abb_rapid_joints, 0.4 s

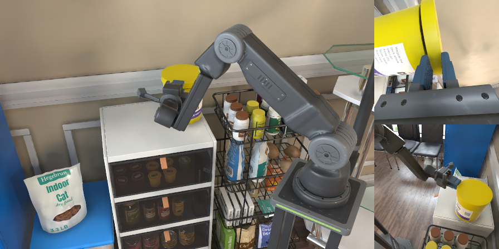R joints 1 50 105 -111 81 67, 531 -161 971, 37 -93 0, 0 0 100, 19. Camera -82 735 1553, 45 -70 -56, -84 -54 0
MoveAbsJ [1.0,50.3,105.4,-111.0,80.6,67.2], vmax, fine, tool0;
g_MoveTo 18.7;

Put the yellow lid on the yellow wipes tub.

MoveAbsJ [1.1,51.7,104.9,-111.3,81.1,68.2], vmax, fine, tool0;
g_MoveTo 0.0;
